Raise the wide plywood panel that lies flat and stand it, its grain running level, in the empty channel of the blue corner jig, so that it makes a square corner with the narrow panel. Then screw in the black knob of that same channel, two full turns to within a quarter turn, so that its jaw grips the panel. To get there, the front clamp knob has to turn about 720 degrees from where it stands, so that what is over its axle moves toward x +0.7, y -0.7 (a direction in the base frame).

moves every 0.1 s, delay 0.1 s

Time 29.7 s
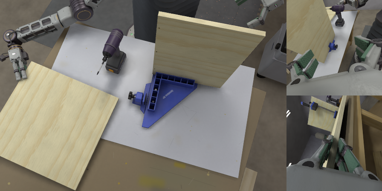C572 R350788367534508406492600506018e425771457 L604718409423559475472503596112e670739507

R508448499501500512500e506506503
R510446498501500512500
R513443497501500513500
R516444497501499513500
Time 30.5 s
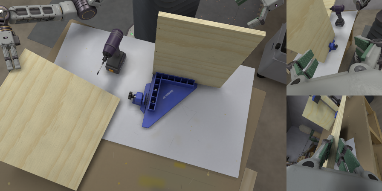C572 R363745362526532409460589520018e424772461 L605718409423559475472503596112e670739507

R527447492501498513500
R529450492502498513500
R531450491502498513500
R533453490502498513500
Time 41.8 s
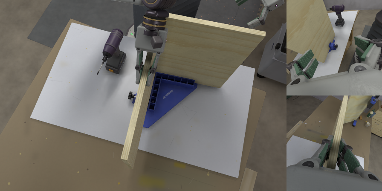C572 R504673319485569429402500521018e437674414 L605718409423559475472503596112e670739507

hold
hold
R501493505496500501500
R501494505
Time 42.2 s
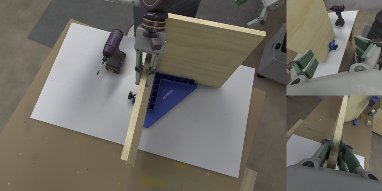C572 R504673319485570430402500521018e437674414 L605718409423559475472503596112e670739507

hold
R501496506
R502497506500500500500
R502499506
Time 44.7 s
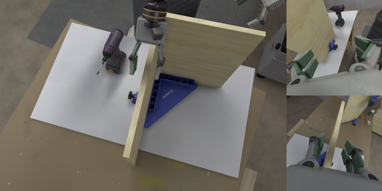C572 R502666326489571430402502517060e434674417 L605718409423558475472503596112e670739507

R456490516499487493500
R452501513499485493500
R454511510499485493500
R459515509498485492500
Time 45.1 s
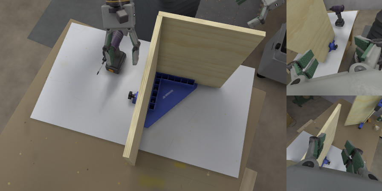C572 R482665331512570429401513496060e419690425 L604718410423559475472503596112e670739507

R465522507498484492500
R469529505499484492500
R475539502499484492500
R483546499499485493500
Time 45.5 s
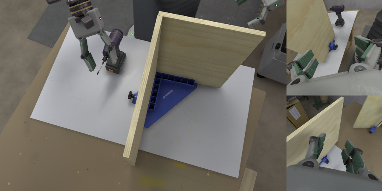C572 R469678333537565434407524472060e410711433 L605718410423559475472503596112e670739507

R490552496499486493500
R495552494498487493500
R498554494499487494500
R498555494499487494500
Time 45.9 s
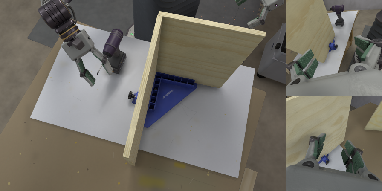C572 R466701330556559442418533453060e408727440 L605718409423559475472503596112e670739507

R498554494499487494500
R497553494498488494500e501514506
R497553494498488494500e501510504
R497554494499487494500
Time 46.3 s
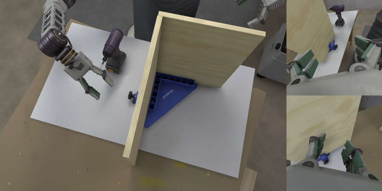C572 R465724326572552453432539438060e408736444 L605718410423559475472503596112e670739507

R498552494499487494500
R498553494499488494500
R498550495498489494500
R498546497498489495500
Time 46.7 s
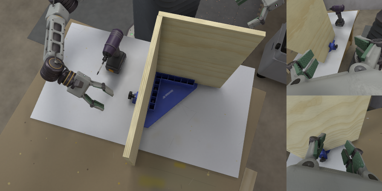C572 R464747323584543467449544426060e410739442 L605718409423559475472503596112e670739507

R500545501499489495500
R503549508499488495500
R507549516498489494500
R511545526498489495500
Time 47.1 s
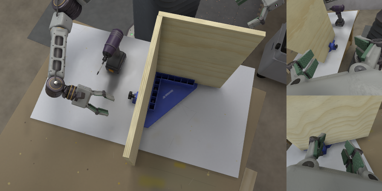C572 R465768325592535482466546418060e415744437 L605718409423559475472503596112e670739507

R515539534499490496500
R516530537500492497500
R515523535500494497500
R511513525
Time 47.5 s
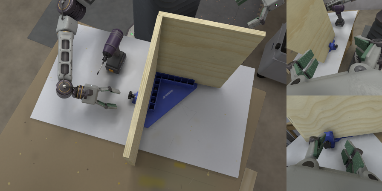C572 R471782340595529493479547414060e416752444 L605718410423559475472503596112e670739507

R507507515500498499500
R503502506
hold
hold
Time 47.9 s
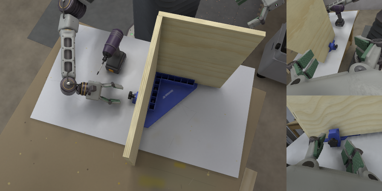C572 R472784343596528495481547414060e415754446 L605718409423559475472503596112e670739507

R500500502
hold
hold
R500500500
R499501499
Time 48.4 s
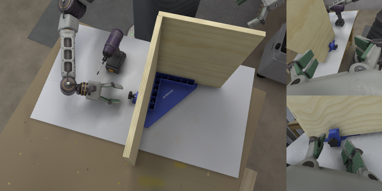C572 R472784343596528495481547414060e415754446 L605718410423559475472503596112e670739507

hold
hold
hold
R501500502497500501494
R503500503494500502500
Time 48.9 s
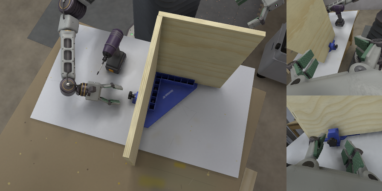C572 R472784343596529495481547414060e416754446 L605718410423559475472503596112e670739507

R504501504489500503500
R506502505483500504500
R508502507477500505500
R509502508473500506500
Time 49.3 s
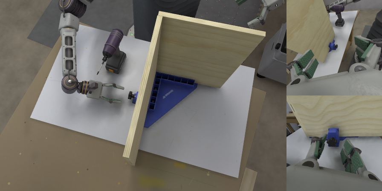C572 R474785344594532489479527406054e415757452 L605718410423559475472503596112e670739507

R510503509469500507500
R511503508468500507497
R512503508469500507500
R512503506471500506500
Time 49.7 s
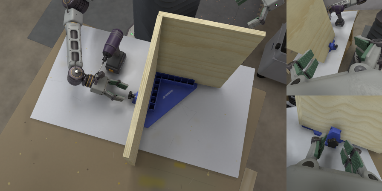C572 R478786347591532473479480404051e418766464 L605718410423559475472503596112e670739507

R513505503474500506500
R514506501477500505500
R513505500480500504500
R510504500483500504500
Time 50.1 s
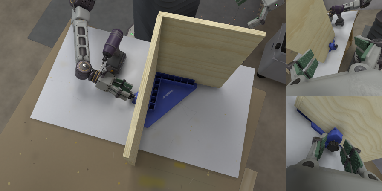C572 R484788348588527462482444419051e424774470 L605718410423559475472503596112e670739507

R506503501488500503500
R503502502492500502460
R501501501497500500460
R500499500503500499460
